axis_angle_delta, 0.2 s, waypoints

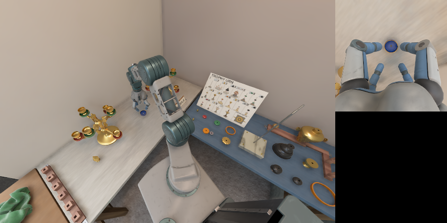R 622 -39 879, -1 1 -100, 89 46 0, 70, tips 0 -45 157, 44 0 157, 0 44 158, -44 0 157. Base. Head -33 51. Camera 4 121 1549, 53 -34 -77, -54 -84 0

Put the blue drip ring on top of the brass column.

position: 0.1 0.1 -1.0; rotation: -0.33 -0.94 0.01 0.3; gripper: 7.1; thumb: 0.0 -0.1 0.0; index: 0.0 0.0 0.0; middle: 0.0 0.0 0.0; ring: -0.1 0.0 0.0
base: 0.0 0.0 0.0
head: 0.1 0.0
